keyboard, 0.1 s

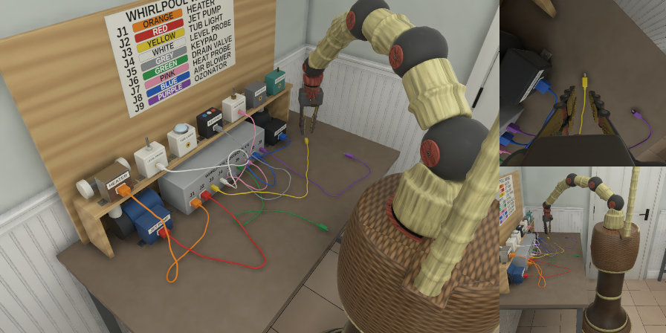R 239 853 1278, 0 100 -2, 100 0 4, 27. Base. Camera 1777, 0 64 77, 100 1 0

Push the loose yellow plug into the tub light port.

> d1 f6 w1
